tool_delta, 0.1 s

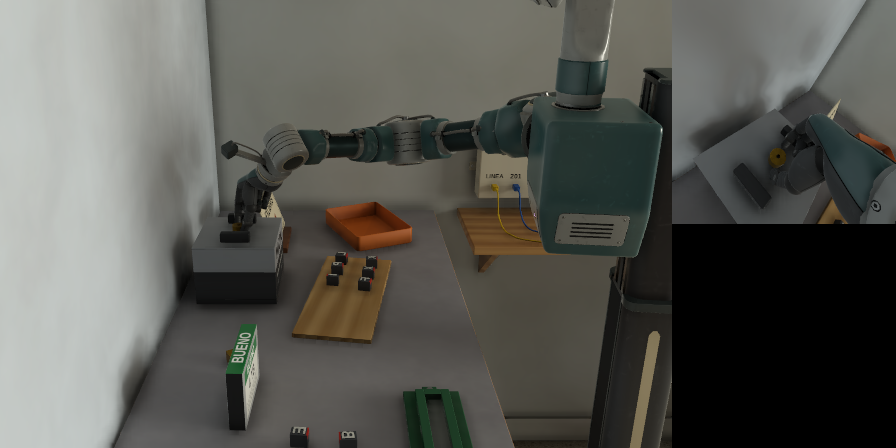R -199 544 1392, -26 96 -9, -37 -1 93, 21, tips 15 21 124, 15 73 126, 6 43 74, -10 40 66, -22 39 59. Base. Camera 690, 0 37 93, 100 1 0

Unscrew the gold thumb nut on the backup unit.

R500497502483511552501t499499500i500500500m500500499r500500500l500500500 B500500500
